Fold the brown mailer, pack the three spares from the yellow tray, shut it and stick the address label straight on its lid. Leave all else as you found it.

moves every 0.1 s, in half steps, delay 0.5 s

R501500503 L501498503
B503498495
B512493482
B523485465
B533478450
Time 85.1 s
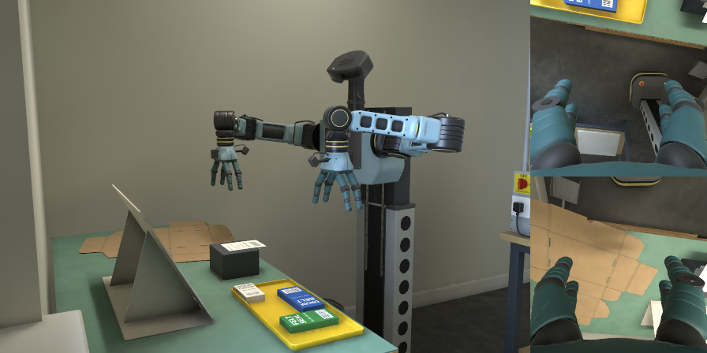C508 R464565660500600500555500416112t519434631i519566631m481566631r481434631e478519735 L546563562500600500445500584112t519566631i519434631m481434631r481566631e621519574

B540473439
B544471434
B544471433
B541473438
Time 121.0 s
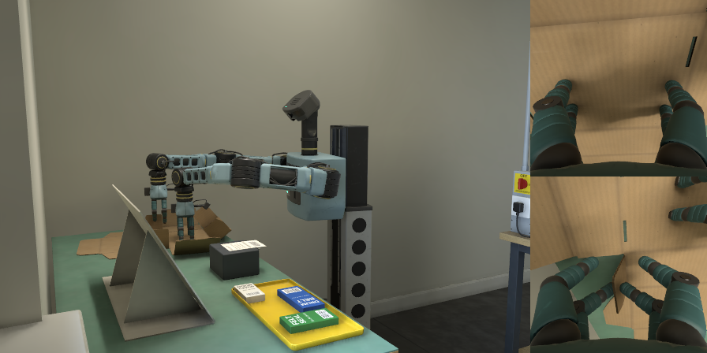C508 R395604702500600500523500403049t519468631i519533631m481507625r481492626e455555749 L425614672500600500523500403112t519566631i519434631m481434631r481567631e484551623

Lr500492503
Lt501501500
R502500501500498500500 Li500507503
R506498502499490502500 Lm500506501
R513494505498484504500
R526490506500486506500 Li500507503
R540490508499492508500 Lt501500500
R554496510497498512500 Lm500505502
R564504512495500513500 Li500506503
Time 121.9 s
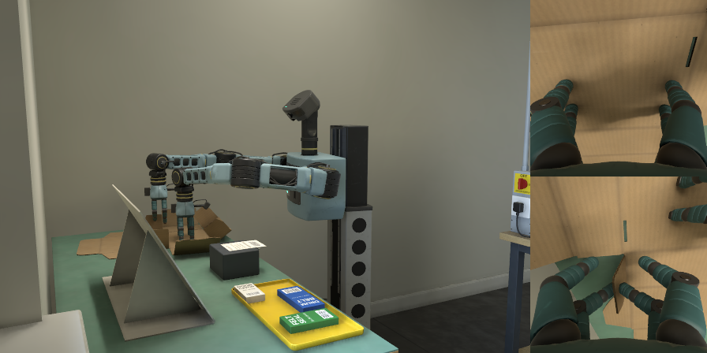C508 R395604703500600500525500403049t519468631i519533631m481506625r481493626e455555750 L425614672500600500523500403112t519566631i519435631m481434631r481566631e484551623

R568516513495500513500
R566528512495500511500 Li500506502m500504502
R559538509496500509500 L502516496
R547542507496500509500
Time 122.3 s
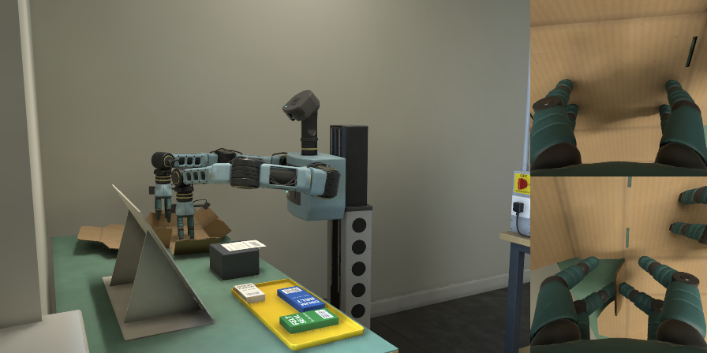C508 R400603704494600499531500405049t519468631i519533631m481506625r481493626e454554761 L425614672500600500523500403112t519566631i519435631m481435631r481566631e484551623

R533538503498500506500 Lt500500499m500504502
R521532502498500504500 Li500505502
R513528501
R508526501 Lm500504502
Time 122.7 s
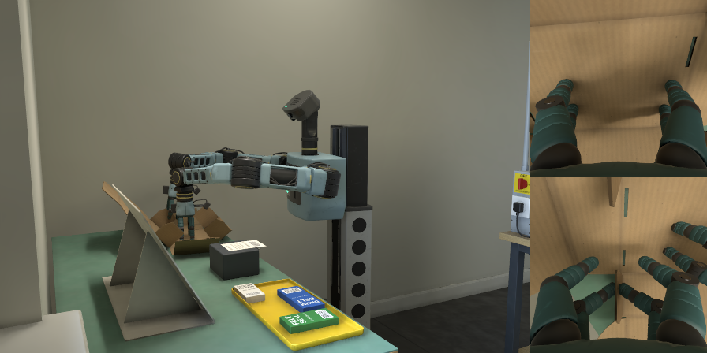C508 R411605706485599495530500405049t519468631i519533631m481505624r481492626e456555775 L425614672500600500522500403112t519566631i519435632m481435631r481566631e484551623

R506524500
R502520501 L501508498m500504502
L500476500500490500500t500500501i500505502
L503440503500482500500i500505501
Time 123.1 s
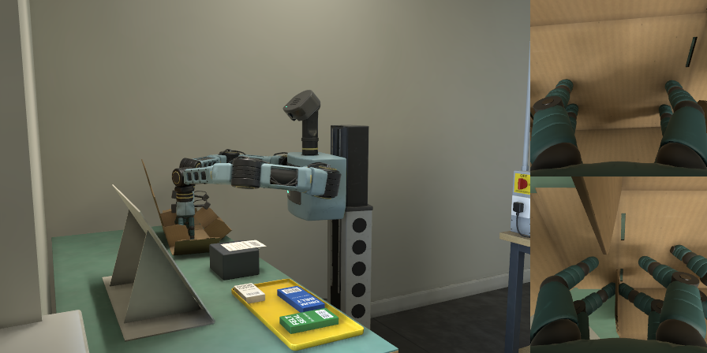C508 R415610706481598494530500405049t519468631i519533631m481505624r481492626e457557779 L425614672500600500522500403112t519566631i519434631m481434631r481566631e484551623

L520408510500484500500m500502501r500496502
L544398518i500497499m500498499r500504499
L576416531i500495498m500497498r500506498
L596442544m500497498
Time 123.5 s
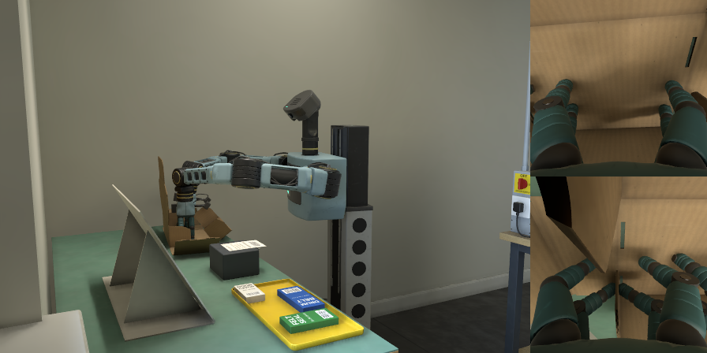C508 R416612707481598494530500405049t519468631i519533631m481505624r481492625e457558780 L425614672500600500523500403112t519566631i519436632m481435632r481564632e484551623

L608468562
L611484576r500502499e514452512
L611496587e531400545
L609508586e552362578
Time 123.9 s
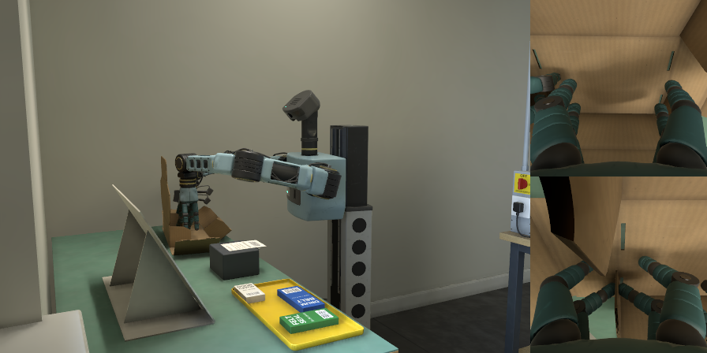C508 R416613707481598494530500405049t519468631i519533631m481505624r481492625e457558780 L431598674499600500530500405112t519566631i519437632m481436632r481563633e486543620

L598528571e561368593
L581546551e554402589
L551562528e528450568
R499506497 L520566510e503486545
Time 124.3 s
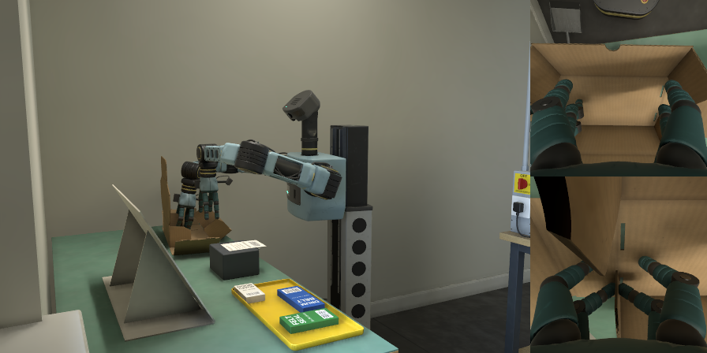C508 R416613706481598494530500405049t519468631i519533631m481505624r481492625e457558780 L450594686499600500530500405112t519566631i519434631m481434631r481566631e490533621

L493548497e489508521
L476522490501500498500
L469494487
L463480485
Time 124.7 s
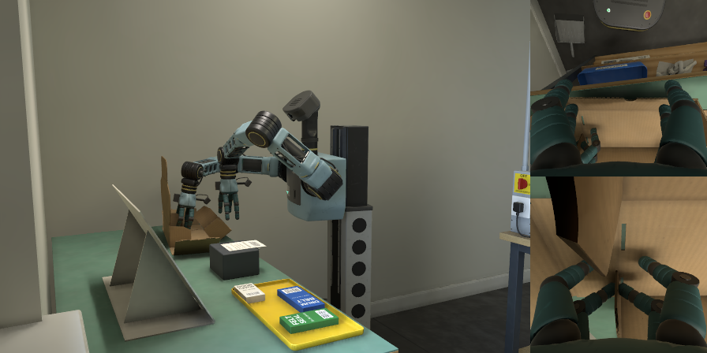C508 R416613707481598494530500405049t519468631i519533631m481505624r481492625e457558780 L464600697499600500530500405112t519566631i519434631m481434631r481566631e499515636

L459476485
L455476483
L455482483m500501501r500499500
L455486483
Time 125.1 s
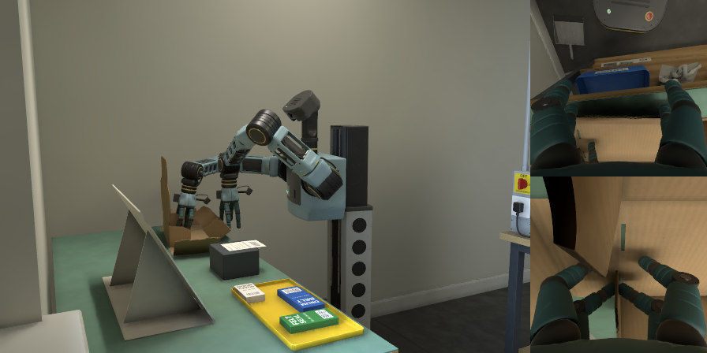C508 R416613706481598494530500405049t519467631i519533631m481505624r481492625e457558780 L462606696500600500530500405112t519566631i519434631m481433631r481566631e498516638

L458492482m500502501
L461498484
R498502499 L472502489
R498498499 Lm500503501
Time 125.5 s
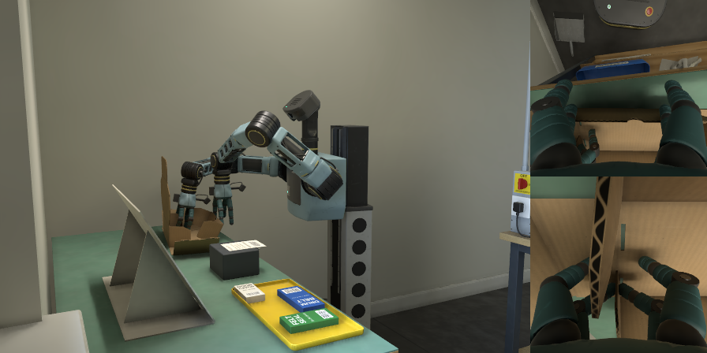C508 R416613706481598494530500405049t519467631i519533631m481505624r481492625e457558780 L455601694500600500530500405112t519566631i519434631m481433630r481567631e497517637

R496496498
L499500497r500499501
hold
hold
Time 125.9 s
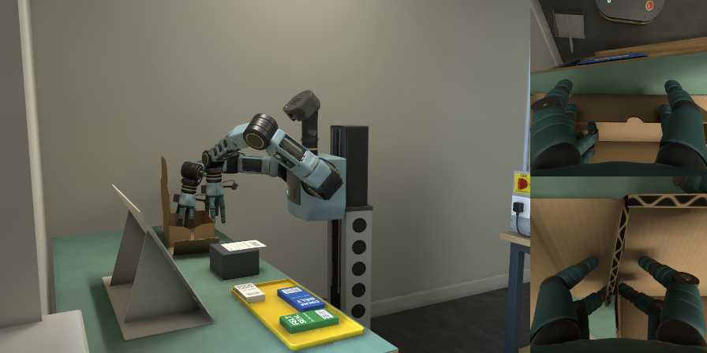C508 R416613706481598494530500405049t519467631i519533631m481505624r481492625e457558780 L448600692500600500530500405112t519566631i519434631m481433631r481566631e495519637

Rt500509500i500491500
Rt500519501i500490501
Rt500519501i500481496
Rt500518499i500481495 Lm500503501
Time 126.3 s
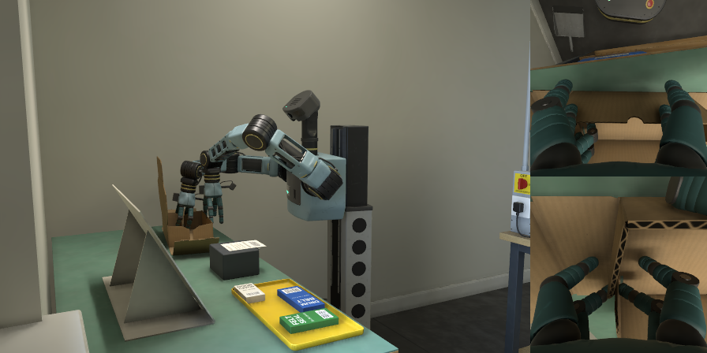C508 R416612706481598494530500405049t519467631i519533631m481505624r481492625e457558779 L448600692500600500530500405112t519566631i519434631m481434631r481566631e495519637

Ri500482494
Rt500513497i500483492
Rt500512497i500484493
Rt500512497i500484492 Lm500502501
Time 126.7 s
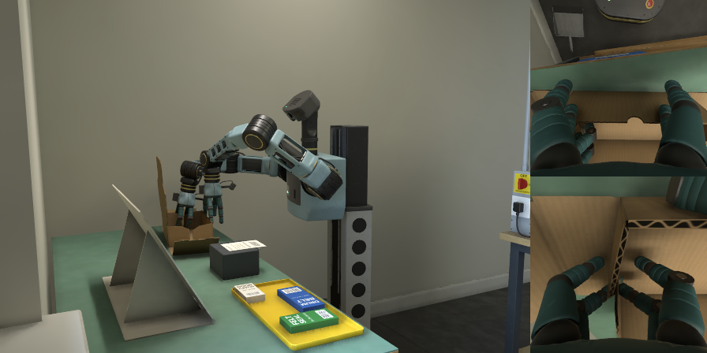C508 R416612706481598494530500405025t519482632i519523631m481505624r481492625e457558779 L448600692500600500530500405112t519566631i519434631m481434631r481566631e495519637

hold
hold
Rt500499498
Rt500498496
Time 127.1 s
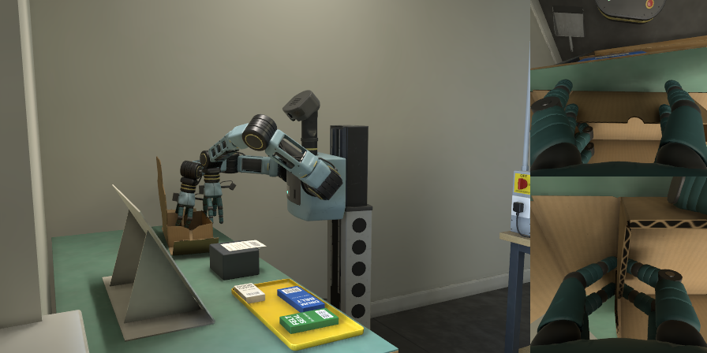C508 R415612706481598494530500405000t519493631i519508626m481505624r481492625e457558779 L448600692500600500530500405112t519566631i519434631m481434631r481566631e495519637

Rt500499495
Rt500503494i500489493
Rt499509495i500491495r500516491 Lr500499500
Rt499510496i500493496
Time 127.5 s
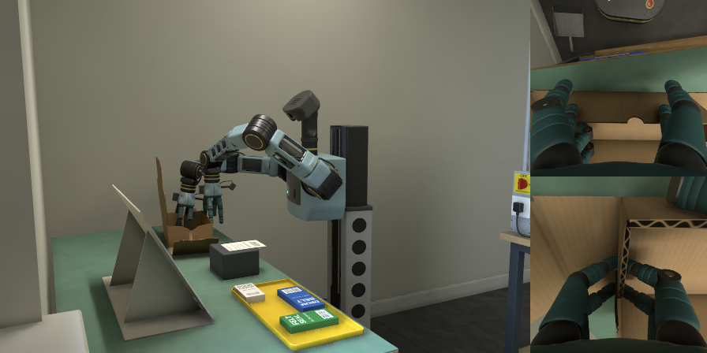C508 R415612706481598494530500405000t519493632i519507626m481505624r481492625e457558779 L448600692500600500530500405112t519566631i519434631m481434631r481566631e495519637

Lm500499500r500500499
Lr500501500
hold
hold
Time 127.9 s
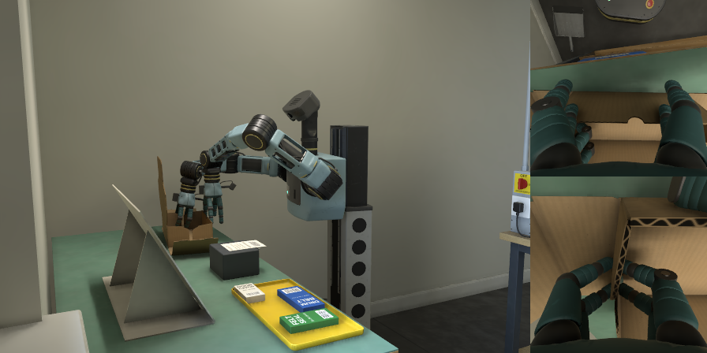C508 R415612706481598494530500405000t519488628i519502624m481505624r481492625e457558779 L448600692500600500530500405112t519566631i519434631m481434631r481566631e495519637

hold
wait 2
Lm500501500r500499500
hold
R503502499 L512498492
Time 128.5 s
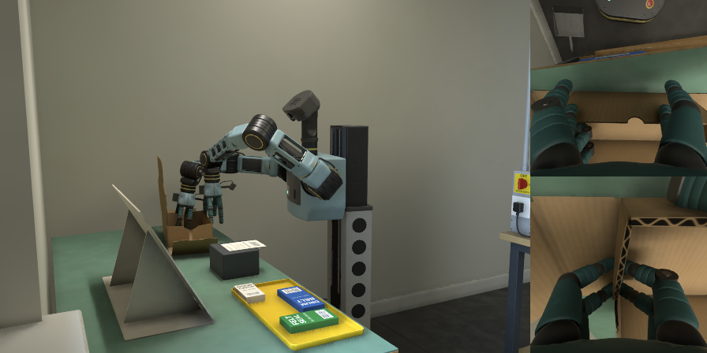C508 R415612706481598494530500405000t518489629i519504625m481505624r481492625e457558779 L448600692500600500530500405112t519566631i519434631m481434631r481566631e495519637

R503504499 L547488474498498499500
R503506497 L581476451496498498500
R503508497 L592468424494500498500
R503510497 L587468400494500498500r500501500
R502510496 L571472382494500498500
L557474374493500497500
L544478369
L532478366493500495500
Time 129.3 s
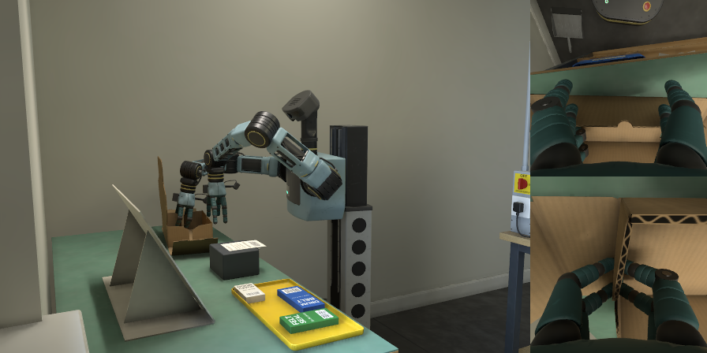C508 R416612706481598494530500405000t518489629i519504625m481505624r481492625e457558779 L456598686500600499531499405112t519566631i519434631m481434631r481565631e502513629

L521480361493500495500e562544398
L512480362493502497500e553572392
L500484359493502497500e543590397
L489486359493500497500e538590414
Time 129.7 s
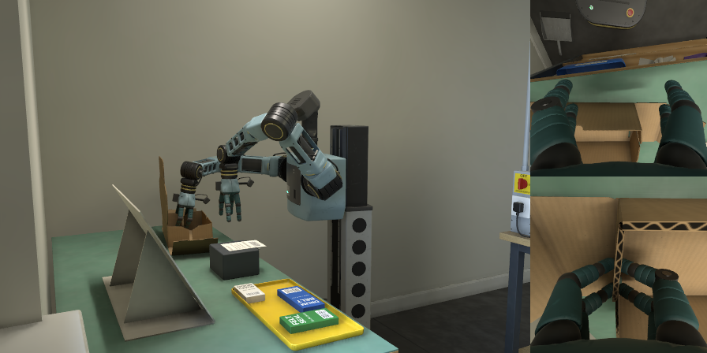C508 R416612706481598494530500405000t518489629i519503625m481505624r481492625e457558779 L467593666500600496530496405112t519566631i519434631m481434631r481566631e515511612

L478488359491498496500e531576437
R501508503 L471492362490500498500e520564456
L457496368490500498500e509546473
L445502371492500499500e494528489
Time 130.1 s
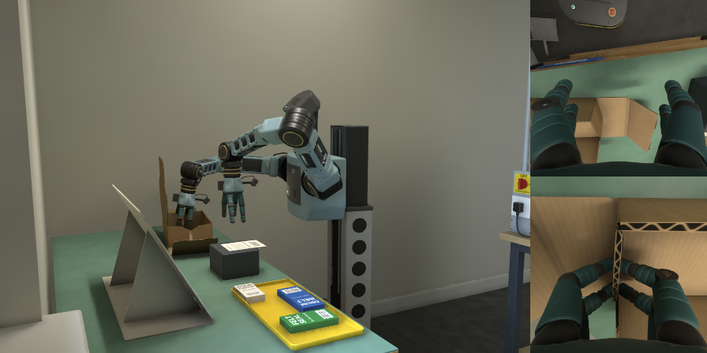C508 R416612706481598494530500405000t518489629i519503625m481505624r481492625e457558779 L471590643502600494529494405112t519566631i519434631m481434631r481566631e526521594

L433510379492500499500e474518500
L424524391492500499500e455522505
L417546407490500498500
L423570429
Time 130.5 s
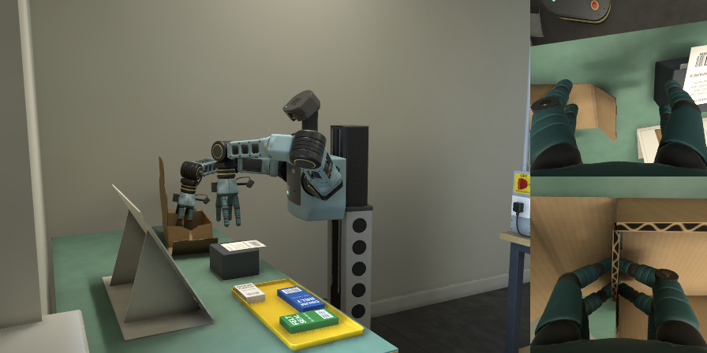C508 R416612705481598494530500405000t518489629i519503625m481505624r481492625e457558779 L466588619503600491529491405112t519566631i519434631m481434631r481566631e530533584

L444598462491500501500e447542508
L468606493e460546503
L481584531493500501500
L481552557
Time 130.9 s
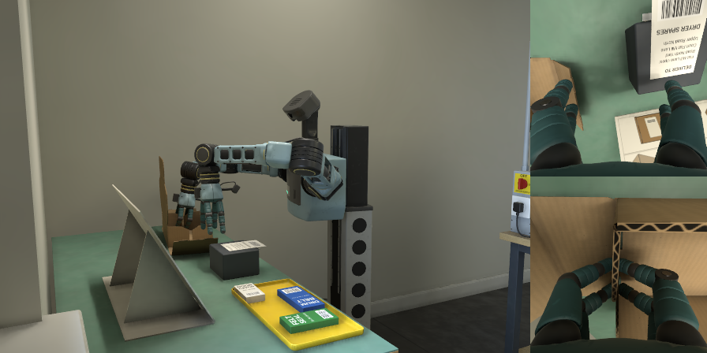C508 R416612705481598494530500405000t518489629i519503625m481505624r481492625e457558779 L455591599505599488529487405112t519566631i519434631m481434631r481566631e524537585

L479522571496500500500
L478508573
L480502563498502499500
L485502552498502499500
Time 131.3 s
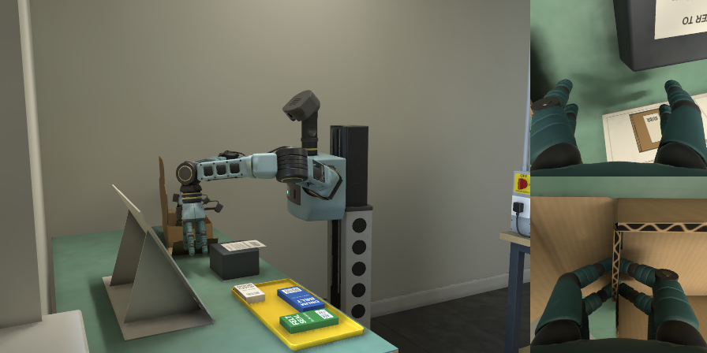C508 R416612705481598494530500405000t518489629i519503625m481505624r481492625e457558779 L446607593506599484529483406112t519566631i519434631m481434631r481566631e516543586

L488500538
L493498527
L496496516506500502500
L498490510511500505500
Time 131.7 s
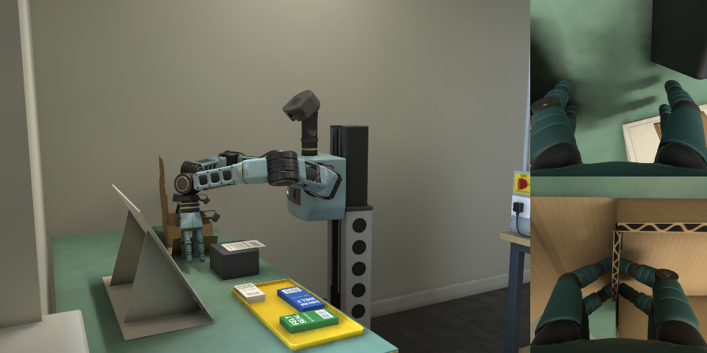C508 R416612706481598494530500405000t518489629i519503625m481505624r481492625e457558779 L442611604506598482529481406112t519566631i519434631m481434631r481566631e509543591

L500482506517500507500i500499500
L499470508517500505500m500499500
L496456516m500498499
L494446526i500496499m500496499
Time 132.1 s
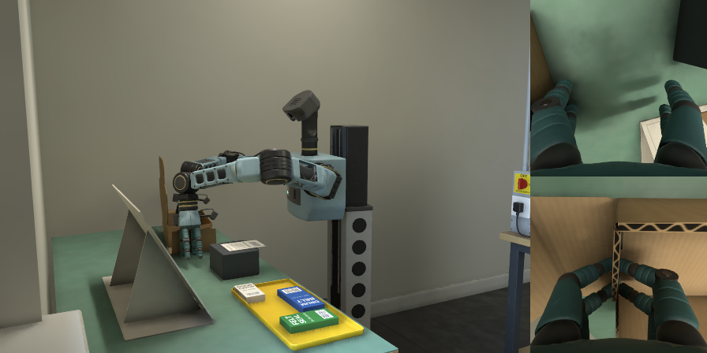C508 R416612705481598494530500405000t518489629i519503625m481505624r481492625e457558779 L440611610506598481528480406112t519566631i519434631m481434631r481566631e507542593

L488440540502500501500i500494498m500495498
L485442552i500492497m500492497
L480448563i500489496m500490496
L480458570i500489496m500489496
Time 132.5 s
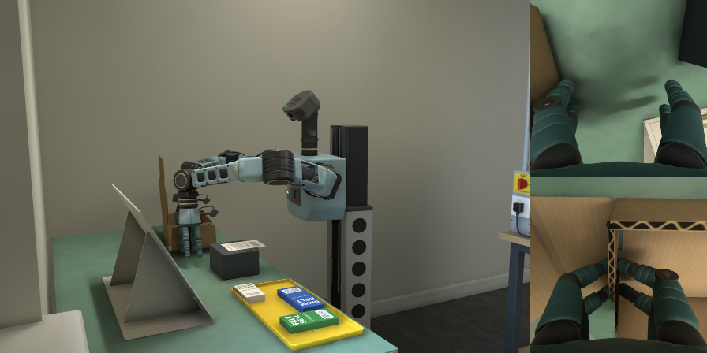C508 R416612705481598494530500405000t518489629i519503624m481505624r481492625e457558779 L440608612503599490529490405112t519566631i519437632m481437632r481566631e509542591

L481470568i500492497m500492497
L485486552504498502500i500493497m500494497
L499506508517498505500
L512520462532500511500i500497498
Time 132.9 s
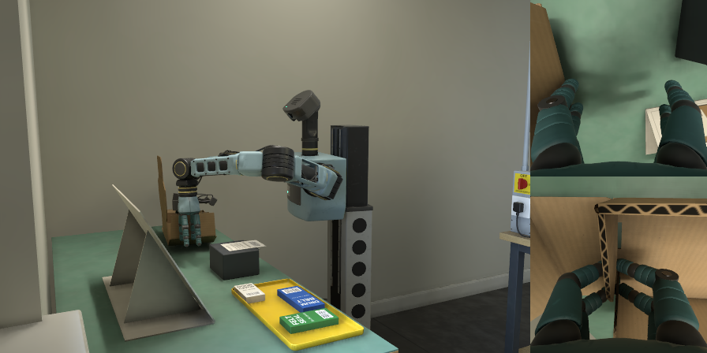C508 R416612705481598494530500405000t518490628i519504624m481505624r481492625e457558779 L438598617503600492529491405112t519566631i519438633m481438633r481566631e506539594

L527530420542500513500i500499499m500501501
L533530399544500514500i500501500m500504502e588546424
L535530395544500514500
L529524408540500514500i500503501
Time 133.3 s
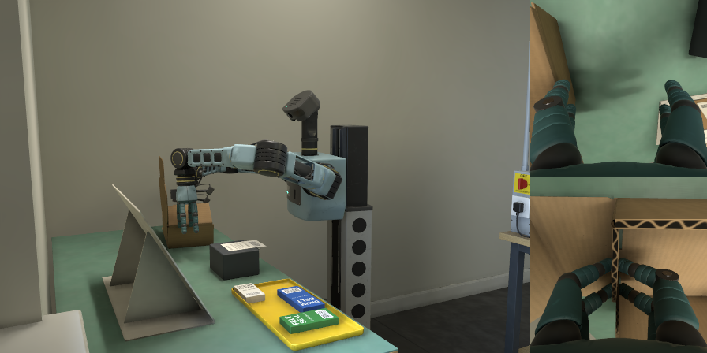C508 R416612706481598494530500405000t518490628i519504625m481505624r481492625e457558779 L435594628502600493529492405112t519566631i519430630m481430630r481566631e503537598

L520514441i500504502m500502501
hold
L502500494502500501500
Li500501500
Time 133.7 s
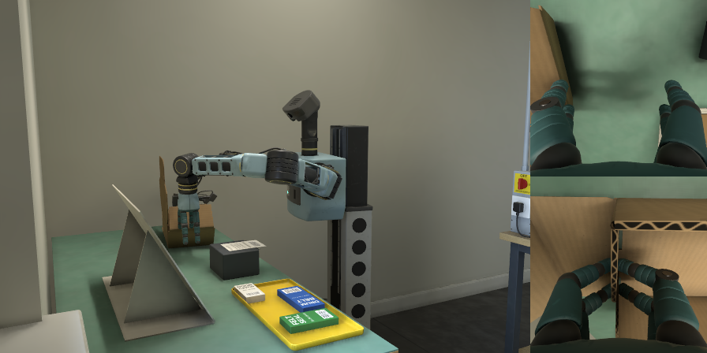C508 R416612705481598494530500405000t518490628i519504625m481505624r481492625e457558779 L438599615495598517529518406112t519566631i519430629m481431630r481566631e517545585

hold
hold
L503500493506500500500t500489500i500511500m500511500r500489500
R500510500 L502500484512500503500t500488500i500512500m500512500r500488500
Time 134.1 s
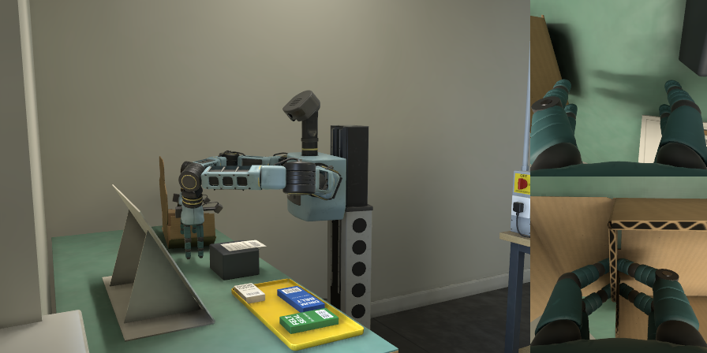C508 R416612705481598494530500405000t518490628i519504625m481505624r481492625e457558779 L441601606490595531527533409112t519566631i519433631m481433631r481566631e523549581

R501510498 L504502480516500504500i500512500m500511500
L504502484515500506500t500491499i500511499m500510499r500490499
L503504493515500506500t500490499i500511499m500510499r500490499
L501504498516500504500t500489497i500511495m500511498r500489499
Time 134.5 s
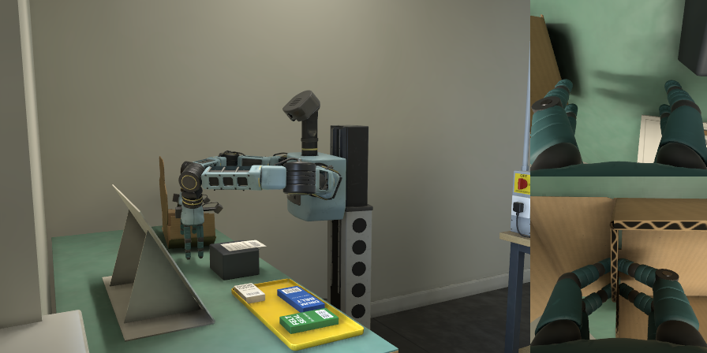C508 R416612705481598494530500405000t518490628i519504625m481505624r481492625e457558779 L441601605490594532527533410112t519564632i519436631m481435632r481565632e523549581

L499504502516500504500t500488489i500512489m500512491r500489492
L498504504516500504500t500494492i500507491m500507494r500491490
L500504506516500504500t500495491i500505492m500506491
L499504508516500504500t500499500i500503500m500503500r500497500
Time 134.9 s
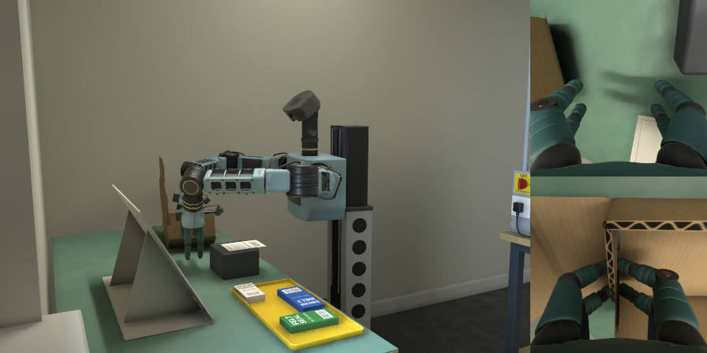C508 R416612705481598494530500405000t518490628i519504625m481505624r481492625e457558779 L442601602487591540526542413083t519550631i519451631m481449631r481551631e526552580

L497502512515500506500t500492499i500511498m500512498r500489500
L496502514515500506500t500498499i500503499m500503499r500496499
L495502517517500505500t500494497i500509497m500509497r500490496
L493502521517500505500t500493497i500511496m500512496r500487495
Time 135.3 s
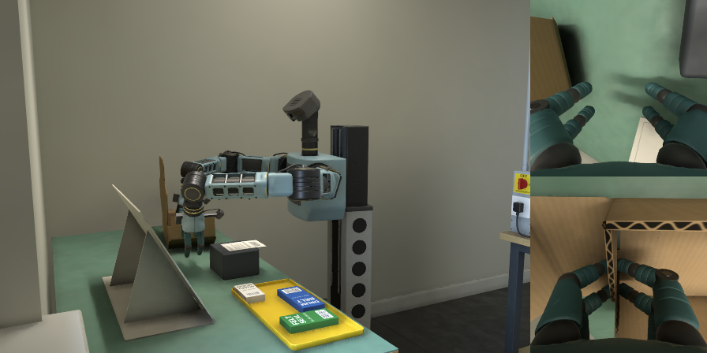C508 R416612705481598494530500405000t518490628i519504625m481505624r481492625e457558779 L442602603485586549525551418061t519539622i519462622m481460624r481539623e526554579

L494504526517500505500i500511496
L492504529516500504500t500506500i500491500m500492498r500508498
L490506535516500504500r500513500
L488506540515500506500i500487502
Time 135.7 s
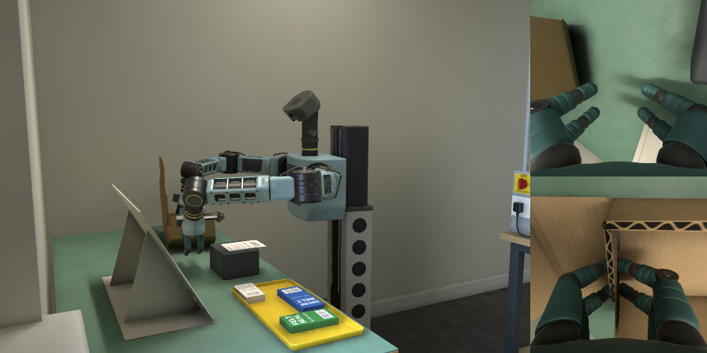C508 R416612705481598494530500405000t518490628i519504625m481505624r481492625e457558779 L441603605483581557523559423050t519534620i519468620m481467623r481532622e527555579

L487506547515500506500
L486506550515500506500
L483504556512500503500
L481500561
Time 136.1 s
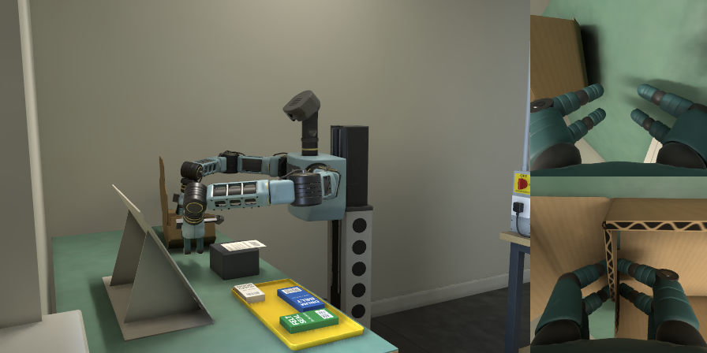C508 R416612705481598494530500405000t518490628i519504625m481505624r481492625e457558779 L440603609481574564522567429049t519534619i519469619m481469620r481530620e527557579

L480496570
L477494577e469488513
L475490581498500499500
L476486583496500498500
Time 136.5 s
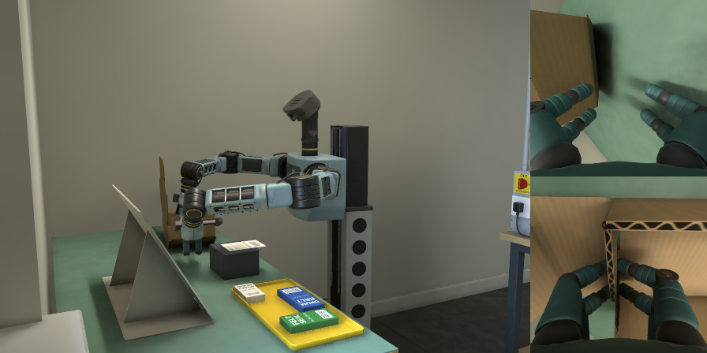C508 R416612705481598494530500405000t518490628i519504625m481505624r481492625e457558779 L437604618479568570519574435058t519537619i519463620m481463620r481537620e525559579

L477484581490500498500
L478486580486500496500
L478490575484500496500
L479494571484500496500
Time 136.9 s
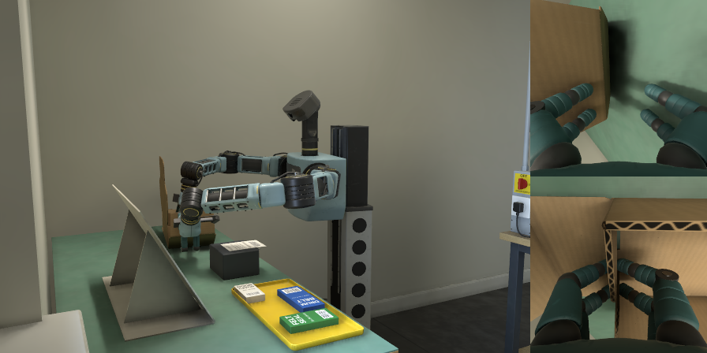C508 R416612705481598494530500405000t518490628i519504625m481505624r481492625e457558779 L433604630479567571520574436058t519537619i519463620m481463620r481537620e520557581

L481494561483500495500
L484498554483500495500
L490498535
L495500517
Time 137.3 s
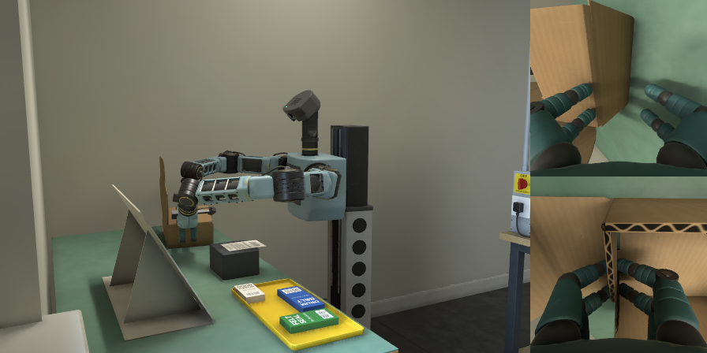C508 R416612705481598494530500405000t518490628i519504625m481505624r481492625e457558779 L430601643480572567521569431059t519537619i519462619m481462619r481537620e513554585

L498500506
hold
hold
L499506508490500498500t500492494r500493494
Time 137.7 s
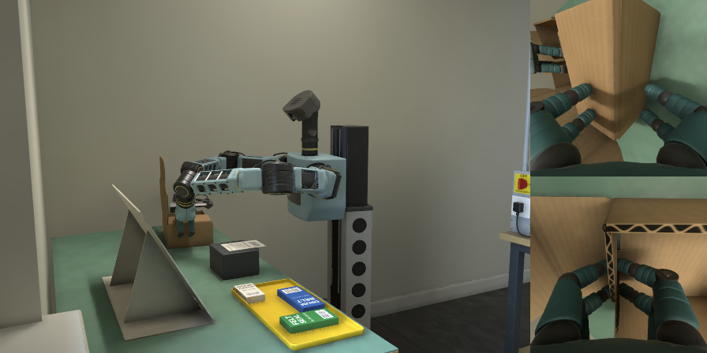C508 R416612705481598494530500405000t518490628i519504625m481505624r481492625e457558779 L427601653482578560523562425059t519537619i519462619m481463619r481537620e507550590

L498514516481500494500
L497520518471500492500t500493494r500493494
L497522512467500491500t500496496r500495495
L500524506465500490500t500497499i500508498m500508498r500495499
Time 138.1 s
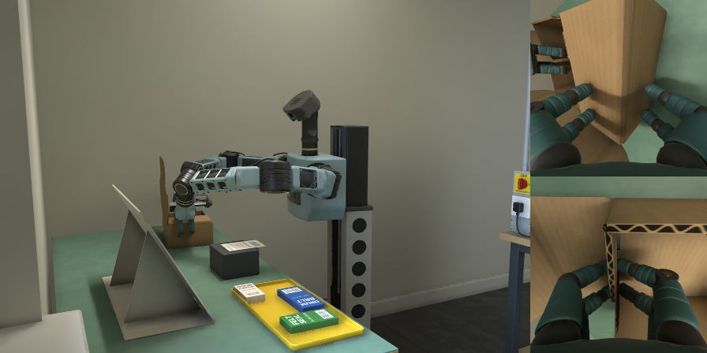C508 R416612705481598494530500405000t518490628i519504625m481505624r481492625e457558779 L427601653482579559523562425058t519537619i519463619m481463619r481537620e506550591

L500526504466500488500t500498501
L500528504466500488500t500497500i500510496m500510496r500495499
L502530501465500490500t500497499i500506497m500506497r500496499
L503528499467500491500
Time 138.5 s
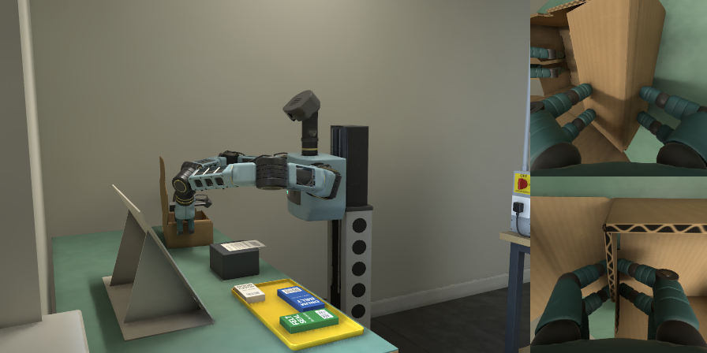C508 R416612705481598494530500405000t518490628i519504625m481505624r481492625e457558779 L426603655485587548525550417050t519529613i519463619m481463619r481529613e503546595

L502530496467500491500
L502528494468500489500t500498499i500503498m500504498r500497499
L503528493468500489500t500497498i500504497m500504497r500496498
L505524489472500490500i500505497m500505497r500496498
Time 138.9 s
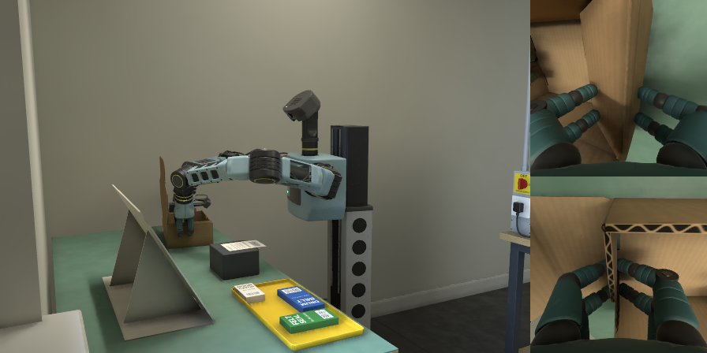C508 R416612705481598494530500405000t518490628i519504625m481505624r481492625e457558779 L427607654491595530527531409039t519526612i519471616m481471616r481526612e498542602

L505522489479500493500t500495496i500509493m500509493r500493495
L505518489484500496500t500495496i500509493m500508493r500493494
L505516489490500498500t500495497m500508494r500494495
Lt500494498i500508494m500508494r500492496
